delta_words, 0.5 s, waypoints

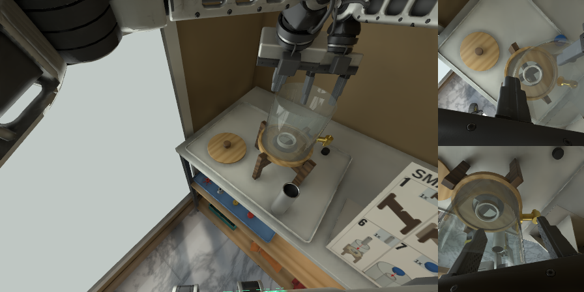R 279 310 412, -5 95 -31, 100 5 -1, 71. L 136 238 373, 6 95 30, 98 0 -19, 0. Base. Head -3 52. Camera 1332, 0 78 62, 100 0 0

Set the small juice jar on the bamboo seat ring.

R right 10 down 15 tipnear 1 cw 9 close 1 L down 2 away 1 tipaway 0 open 1 B500500500 E500499
